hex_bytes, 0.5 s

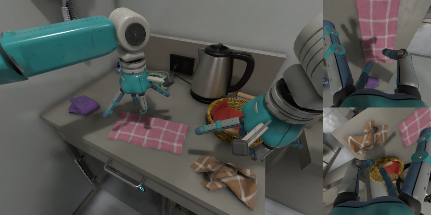R 171 260 193, 0 96 27, 15 -26 95, 19, tips 0 -16 123, 96 0 108, 0 16 123, -95 0 110. L -67 300 343, 0 100 4, 47 4 -88, 36, tips 0 25 123, 96 0 109, 0 -25 124, -95 0 110. Base. Head 13 41. Camera 532, 0 66 75, 100 0 0

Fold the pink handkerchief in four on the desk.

800800800800800800DAC80080080080080080080080080080080080093B93D8707AB7C3479B64800800800800800800800800800800800800800800800800800
